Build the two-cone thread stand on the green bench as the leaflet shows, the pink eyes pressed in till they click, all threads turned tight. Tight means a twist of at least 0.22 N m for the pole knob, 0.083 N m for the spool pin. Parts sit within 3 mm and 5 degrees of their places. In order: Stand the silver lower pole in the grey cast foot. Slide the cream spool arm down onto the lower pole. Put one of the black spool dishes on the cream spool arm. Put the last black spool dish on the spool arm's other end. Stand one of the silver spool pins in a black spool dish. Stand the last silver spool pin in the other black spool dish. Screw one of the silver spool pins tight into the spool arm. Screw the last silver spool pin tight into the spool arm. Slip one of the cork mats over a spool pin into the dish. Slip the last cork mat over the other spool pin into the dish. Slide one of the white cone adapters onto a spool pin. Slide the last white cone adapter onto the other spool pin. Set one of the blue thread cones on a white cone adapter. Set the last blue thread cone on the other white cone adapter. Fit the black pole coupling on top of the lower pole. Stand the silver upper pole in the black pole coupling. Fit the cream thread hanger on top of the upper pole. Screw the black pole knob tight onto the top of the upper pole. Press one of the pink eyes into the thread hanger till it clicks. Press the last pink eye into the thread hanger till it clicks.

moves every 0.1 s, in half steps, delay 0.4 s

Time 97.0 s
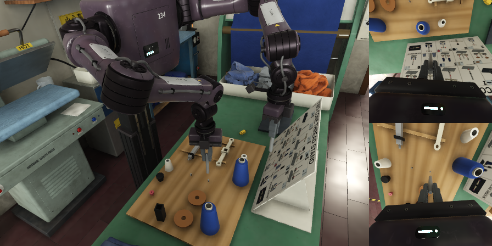C534 R508653412500600500598500482011e466549362 L563625407500600500561500579011e563532478

B501523563
B500525569
B500526572
B501527574
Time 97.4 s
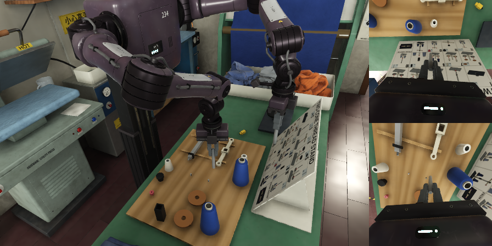C534 R514653418501600501599499488011e480549367 L570625417500600500555500583011e566532492

B501527574
B501525570
B500523565
B501520557
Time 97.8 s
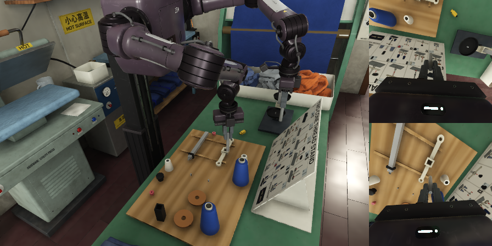C534 R533653445500600500599500511011e508549385 L588625457500600500535500594011e567532524

B501517547
B501513535
L498498494 B500508523
hold
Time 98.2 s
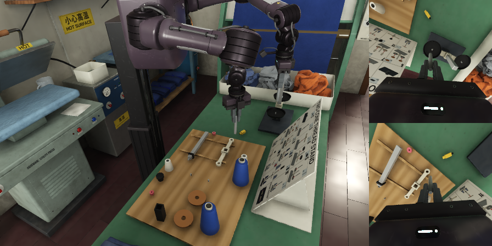C534 R545653474500600500595500532011e533549409 L596625497500600500514500599011e561532558

hold
hold
hold
hold
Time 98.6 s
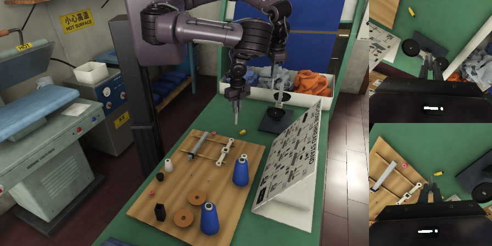C534 R548653490500600500590500543011e544549424 L596625518500600499503501600011e555532575

hold
L532520522
L568540539
L582548544
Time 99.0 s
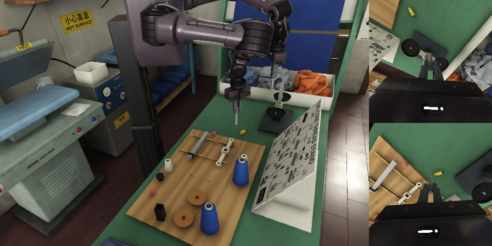C534 R548653489500600500590499543011e544549424 L596625517500600500503500600011e554532575

L580546543
L564538534
L546526528
L528516518
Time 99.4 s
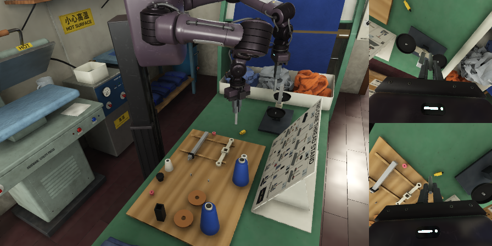C534 R548653490500600500590500543011e544549424 L603630522500600500503500600011e555535573

L512508510
L504502505500498500500
L499500503
L497500503
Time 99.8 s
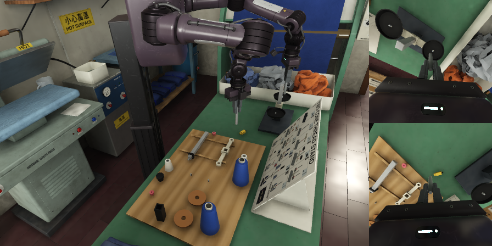C534 R549653489500600500590500543011e544549424 L618638529500600500503500600011e556542563

hold
L494498500
hold
hold
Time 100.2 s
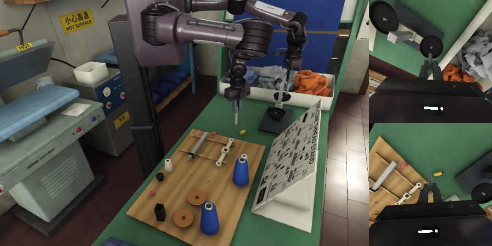C534 R548653489500600500590500543011e544549424 L622640531500600500502500600011e556545559

hold
L492496501
hold
L492496503
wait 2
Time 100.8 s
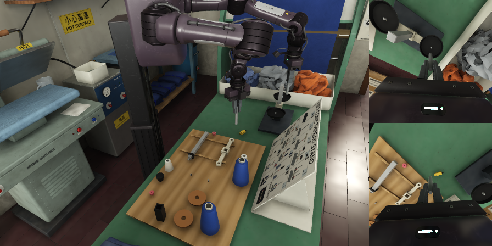C534 R548653489500600500590500543011e544549424 L622640531500600500502500600011e556545559

hold
L478500504
L463502505
L467506503
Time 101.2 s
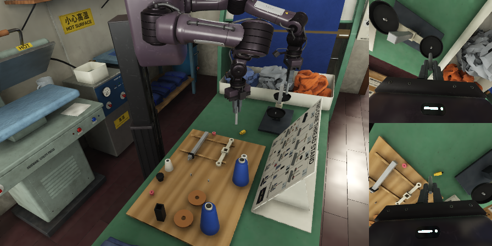C534 R548653489500600500590500543011e544549424 L621640531500600500502500600011e556544560

L479512501
L489512500
L496510499
L497508499e501504485
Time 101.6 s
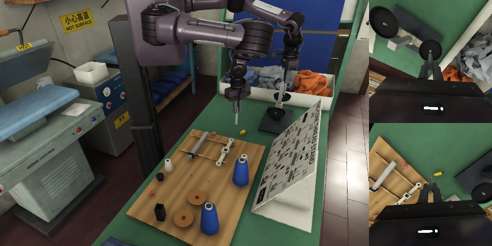C534 R548653489500600500590500543011e544549424 L617641532500600500502500600011e556543565

L496508499e499502485
L496504499
hold
hold
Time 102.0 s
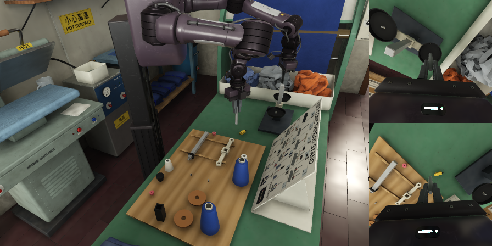C534 R548653489500600500590500543011e544549424 L616644532500600500502500600011e556545567

hold
L496502499500524500500
L496502499500552500500
L495502498500582500500
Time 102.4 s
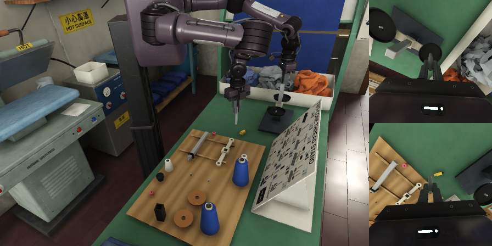C534 R548653489500600500590500543011e544549424 L616644532500600500502500600011e556544566

L493502498500604500500
L492502496498616501500e500492487
L494500500500616500500e501504491
L493500498502616499500e500508487
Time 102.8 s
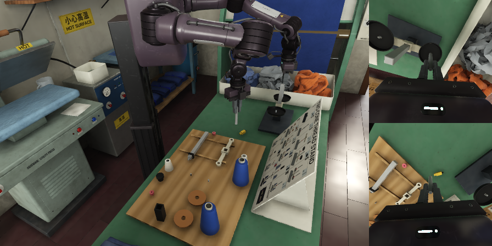C534 R548653489500600500590500543011e544549424 L616644532500600500528500596011e556543566

L494500500502618499500e502510489
L494500500500618500500
L494502500500616500500e500502487
L494502500500616500500
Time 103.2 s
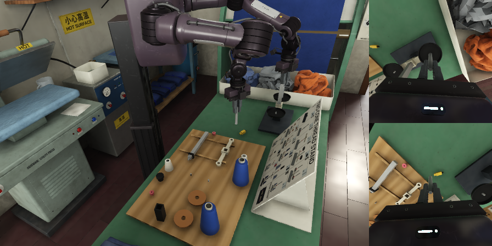C534 R548653489500600500590500543011e544549424 L616644532500600499586501551011e556541565

L492502503500616500500e500504489
L492502503498618501500e497512492
L495504504498616501500e500512489
L495504504497616499500e502510493
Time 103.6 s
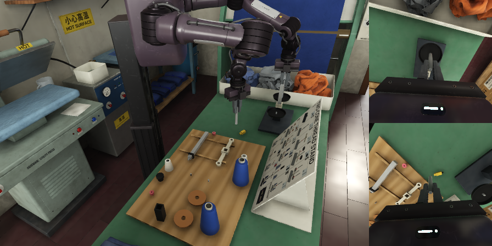C534 R548653489500600500590500543011e544549424 L616644532499600499590500456011e556540565

L495504504497616499500e498510490
L495504504499616498500e502510487
L496504506499616496500e501510491
L496504506499616496500e499510492
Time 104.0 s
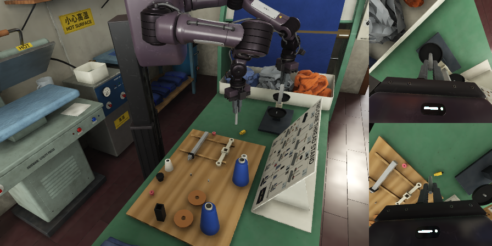C534 R548653489500600500590500543011e544549424 L616645532499600498523498403011e556540565

L496504506499616496500e501514491
L498504505499616496500
L498506507498616494500e502508489
L498504507498616494500e502516489
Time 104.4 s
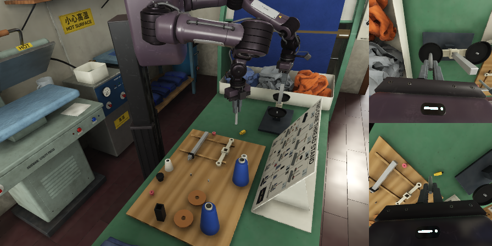C534 R548653489500600500590500543011e544549424 L616645533498600496439495421011e556540566

L498506507498610494524
L498504505498586494500
L495504504501558496500
L495502504501528497500
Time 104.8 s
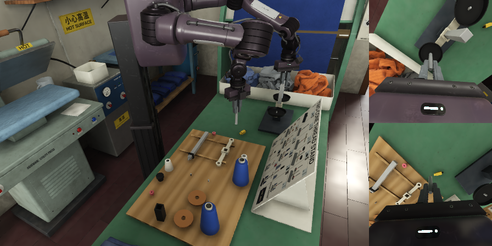C534 R548653489500600500590500543011e544549424 L616645533498600494400497497011e556540567

L495502504502508499500
hold
hold
R497498499
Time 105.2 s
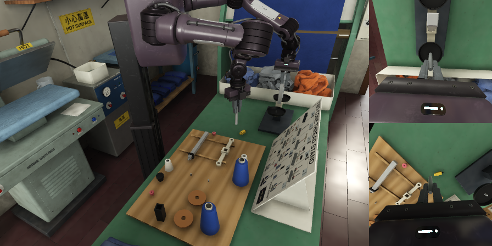C534 R548653489500600500590500543011e544549424 L617646534497600493414501552014e556539566

hold
hold
hold
hold
hold
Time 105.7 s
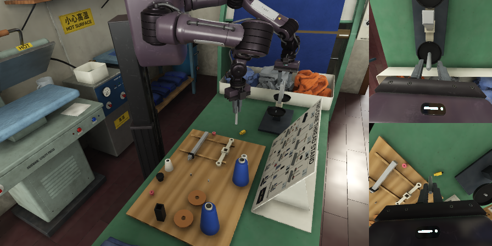C534 R548653489500600500590500543011e544549424 L617646534497600493415501553035e556539566

L500500500
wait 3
L496496501501478502500
L496496501501452504500
L494498500504424505500
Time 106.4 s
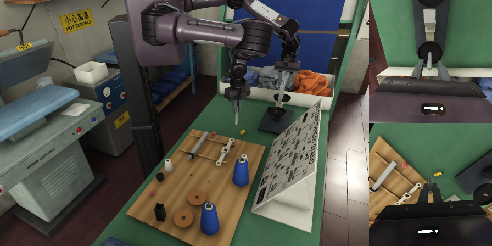C534 R548653489500600500590500543011e544549424 L617647534497600493415501553035e556539565

L494500500504404505500
L496498499504394505500
L494498500503390508500
L494498500503390508500
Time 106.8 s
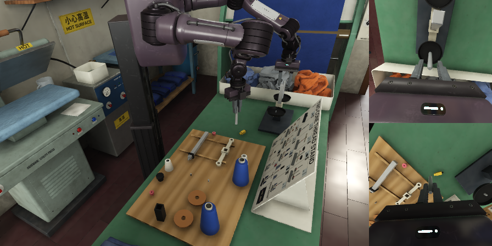C534 R548653489500600500590500543011e544549424 L617646534497600493407500537035e556540565

L494500500503392508500
L493500498505392507500
L495498498505390507500
L495496498503390508500
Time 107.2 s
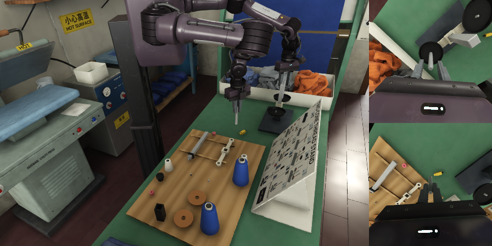C534 R548653489500600500590500543011e544549424 L617646534497600494408495461035e556545567

L494498500503390508500
L496498499505392507500
L495498498505392507500e499510481
L495498498503392508500
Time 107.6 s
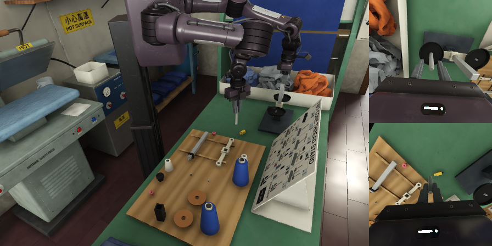C534 R548653489500600500590500543011e544549424 L617647534496600494458493410035e555550567

L496498499503390508500e501500485
L494498500505390507500
L496496499505390507500e501500485
L494500502503390508500
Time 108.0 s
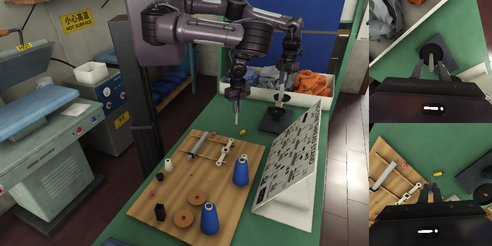C534 R548653489500600500590500543011e544549424 L617646533496600493548496412035e555554566

L496496499503392508500e501504485
L494498502503390509500
L498496501505390507500e500504483
L494500500505390507500
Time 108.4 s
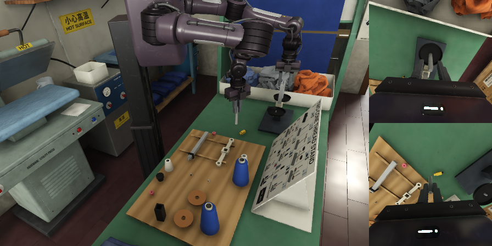C534 R548653489500600500590500543011e544549424 L617646533496600493594501467035e555554566

L494496500505392507500
L492498503503392508500
L494498502503390508500
L495498504503390508500
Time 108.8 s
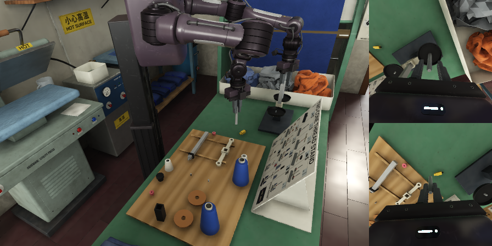C534 R548653489500600500590500543011e544549424 L617647533496600493582507557035e554555566

L492498501505396507465
L492498501504418505500
L494498500501446504500
L494498500501474502500
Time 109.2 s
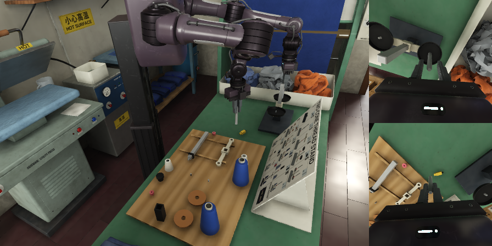C534 R548653489500600500590500543011e544549424 L618646534497600493513507599035e554558566

L494498500500492500500
L494498500
hold
hold
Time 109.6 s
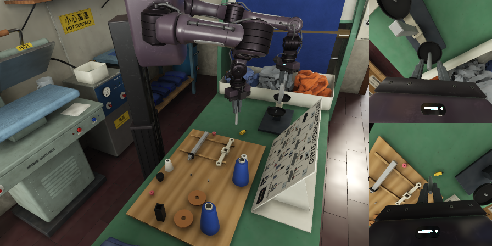C534 R548653489500600500590500543011e544549424 L617647534497600493453504588027e553560566

hold
hold
hold
L492498501
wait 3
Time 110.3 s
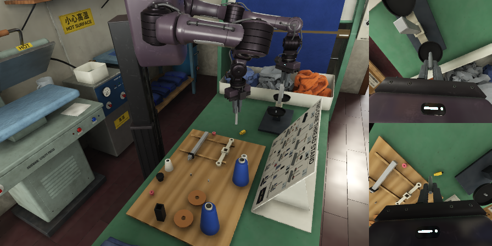C534 R548653489500600500590500543011e544549424 L617647534497600493450504586011e553560566

L492498501499524498500
L494498500499550496500
L494498500498578494500
L494498500497602492500e506482487
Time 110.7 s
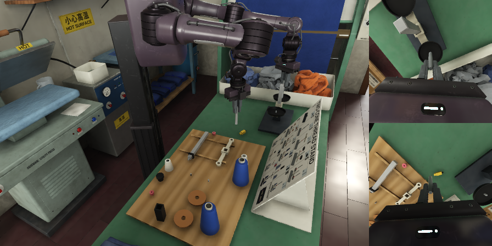C534 R548653489500600500590500543011e544549424 L617646534497600493450504586011e553560566

L494498500497612492500
L494496500497614492500e505476483
L492496501499614492500
L492496501499614492500
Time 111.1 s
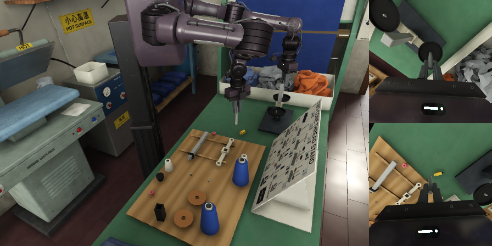C534 R548653489500600500590500543011e544549424 L617647534497600492493507599011e553559567

L492498503497614492500
L493498505497614492500
L493496505499614492500e505478483
L493496505499612492500e505478483
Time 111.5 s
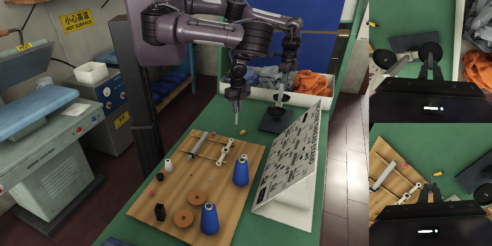C534 R548653489500600500590500543011e544549424 L617647533497600492564508577011e554554567

L494496507499612492500
L496498506499614492500
L496498506499614492500
L496498506499614492500
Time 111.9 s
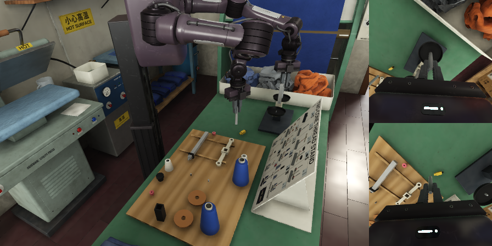C534 R548653489500600500590500543011e544549424 L617647533496600492600504500011e555550567

L496498508497614492500
L496498508499614492500e501492485
L498498505498614490500e501506491
L498498505497614491500e501506491
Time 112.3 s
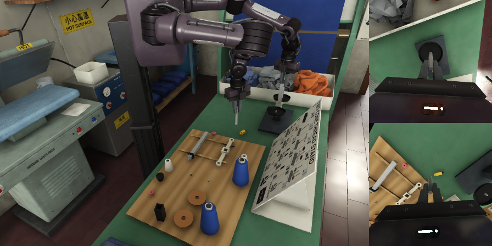C534 R548653489500600500590500543011e544549424 L616647533496600493557496418011e556546567

L498498505497614492500e501502485
L499498503499614492500e501508485
L499498503498614490500e501508491
L497498503497614491500e501504491
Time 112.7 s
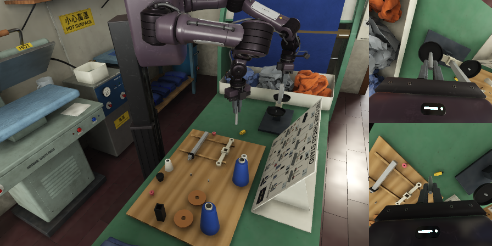C534 R548653489500600500590500543011e544549424 L616647534496600493473492404011e556543567

L496500501497614492500e501504485
L498500501497610492524
L496498499498586494500
L496498499499556496500
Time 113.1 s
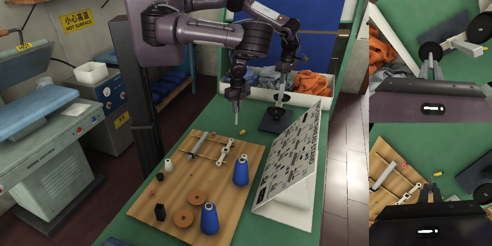C534 R549652489500600500590500543011e544549424 L616646534497600494409494459011e556543567

L496498499499528498500
L496498499
hold
hold
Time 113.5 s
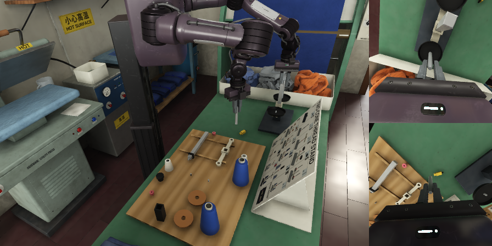C534 R548653489500600500590500543011e544549424 L617647534497600493403499524017e556540566

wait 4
L497498499
hold
hold
L498498501
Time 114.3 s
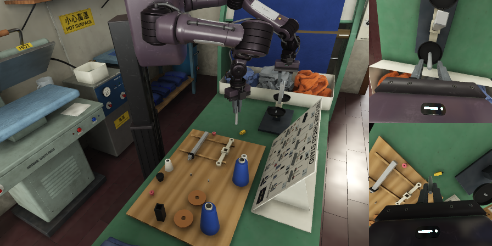C534 R548653489500600500590500543011e544549424 L617647534497600493407499536035e556540566

hold
L496498499500496500500
L494498500503478501500
L494498502503454503500
L496498501502422506500
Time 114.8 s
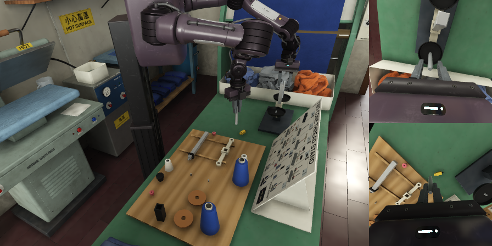C534 R548653489500600500590500543011e544549424 L617647534497600493407499536035e556540565

L496498501502398506500
L494498500505388507500
L494498500505386507500
L493498498505386507500
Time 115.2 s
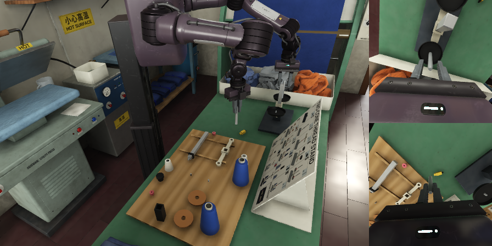C534 R548653489500600500590500543011e544549424 L617647534497600494402498519035e556541565

L494498500503386508500
L495498498503386508500
L496498499505386507500
L495498498505386509500
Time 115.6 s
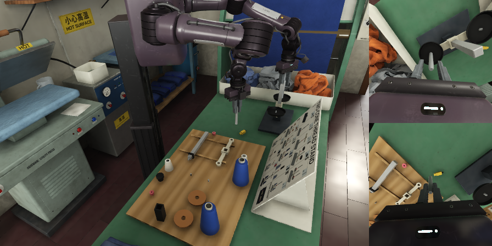C534 R548653489500600500590500543011e544549424 L617647534497600494419494441035e556546567

L495498498503386508500
L493500498503388508500
L494498502505388507500e503504484
L496498499505386507500
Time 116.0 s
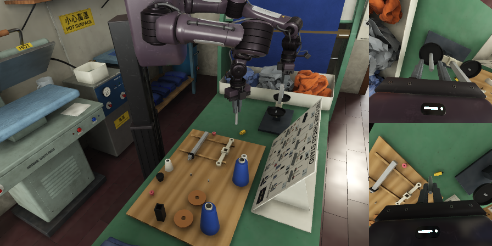C534 R548653489500600500590500543011e544549424 L617647534497600494494493400035e555551567

L497496499505386507500e501500480
L494500500503386508500
L497496499503386508500e501502485
L494498502503386509500
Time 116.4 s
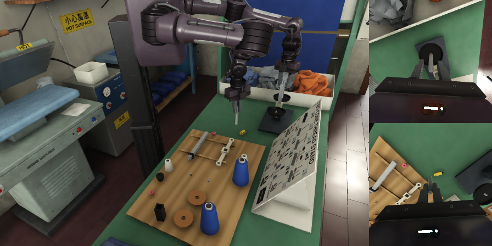C534 R548653489500600500590500543011e544549424 L616647533496600493572498430035e555554566

L497494499505386507500
L494498500505386507500
L492500503503386508500
L494498502503386508500
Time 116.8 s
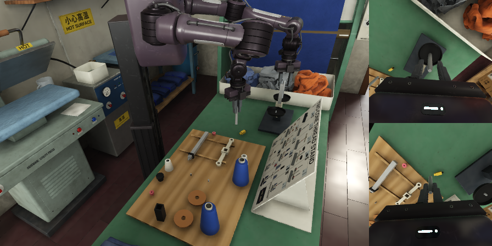C534 R548653489500600500590500543011e544549424 L617647533496600493599505510035e554555566

L494498502503386508500
L494498500503386508500
L492498503505390507465
L492498503504416505500e503498486
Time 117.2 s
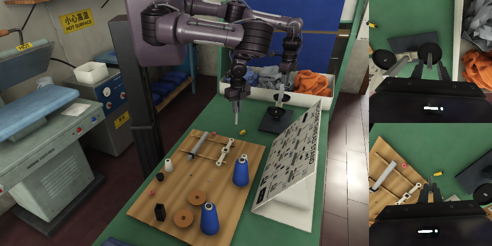C534 R548653489500600500590500543011e544549424 L617647533497600493556508582035e554557566

L494498500501444504500
L496496499501472502500
hold
hold
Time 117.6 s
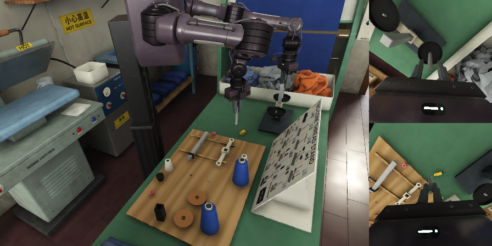C534 R548653489500600500590500543011e544549424 L617647534497600493474506596035e553560566

hold
hold
hold
hold
